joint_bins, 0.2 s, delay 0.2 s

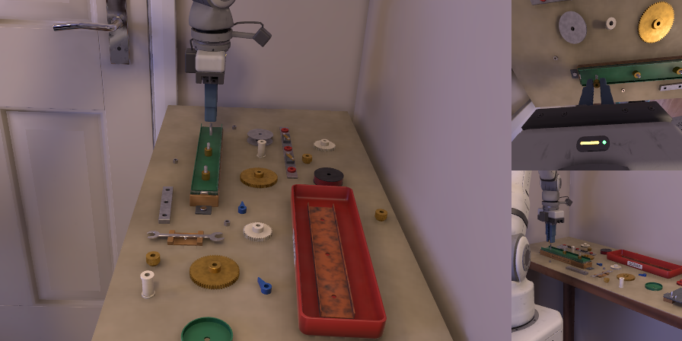R joints -24 29 98 1 53 38, 555 226 70, 0 1 -100, -25 -97 -1, 12. Torso joints 435. Base. Camera 367 -687 444, 26 85 -47, 96 -27 5

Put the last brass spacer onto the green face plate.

128 129 129 128 126 128 0 128 128 128 128
